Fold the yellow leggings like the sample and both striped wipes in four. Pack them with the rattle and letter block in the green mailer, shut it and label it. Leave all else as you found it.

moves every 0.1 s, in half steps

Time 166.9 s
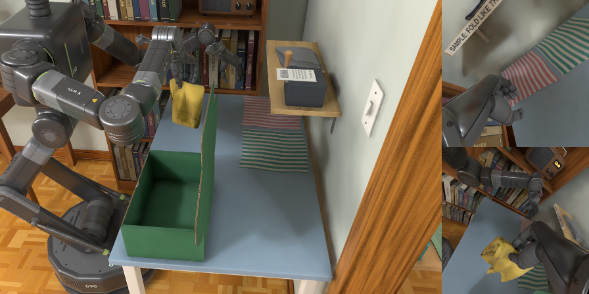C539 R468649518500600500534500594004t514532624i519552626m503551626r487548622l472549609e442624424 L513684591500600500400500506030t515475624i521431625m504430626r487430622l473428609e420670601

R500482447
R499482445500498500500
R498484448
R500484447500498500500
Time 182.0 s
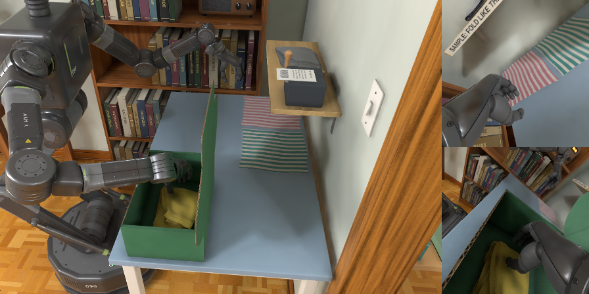C539 R465706452502599510518490598037t515521624i521573625m504573625r488573622l472575609e398638388 L513684591500600500400500506030t515475624i521431625m504430626r487430622l473428609e420670601

R498454497496500500500
R497448495492500502500
R496446493492500502500e500470491
R496446493492500502500
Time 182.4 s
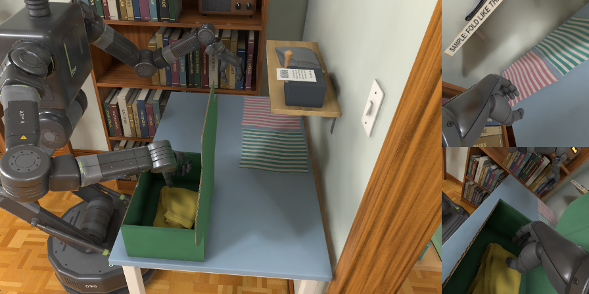C539 R465696451501600506518494598037t515521624i521573625m504573625r488573622l472575609e398633387 L513684591500600500400500506030t515475624i521431625m504430626r487430622l473428609e420670601

R494446494494500501500
R494448494492500502500
R494450494492500502500
R498464497
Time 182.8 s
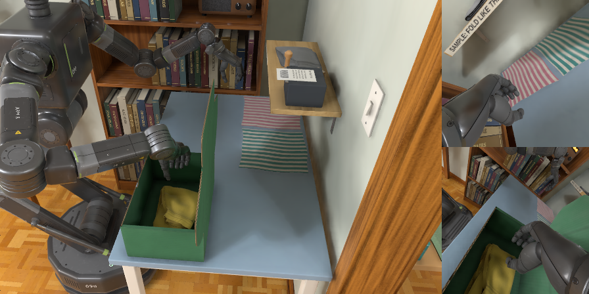C539 R464686449500600501518499598037t515521624i521573625m504573625r488573622l472575609e397629385 L513684591500600500400500506030t515475624i521431625m504430626r487430622l473428609e420670601

hold
R498496501
hold
hold
R498498504
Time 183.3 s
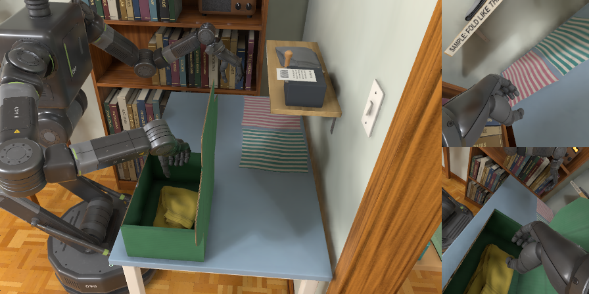C539 R464684449500600500518500598037t515521624i521573625m504573625r488573622l472575609e397628385 L513684591500600500400500506030t515475624i521431625m504430626r487430622l473428609e420670601

R497498506 B500498500
R497498511 B501496500
R496498514 B501494500
R497498518 B501492500
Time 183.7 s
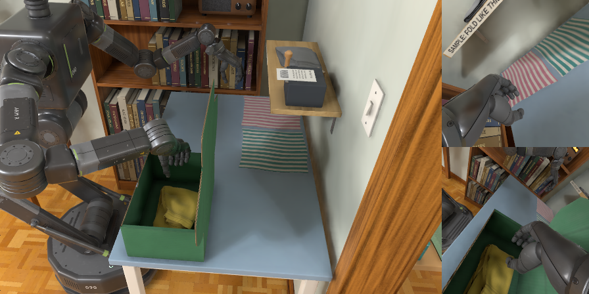C539 R464684449500600500518500598037t515521624i521573625m504573625r488573622l472575609e398629384 L513684589500600500400500506030t515475624i521431625m504430626r487430622l473428609e420670599

R497498523 B501489500
R494498526 B502487500
R494500526 B502487500
R495498531 B502486500
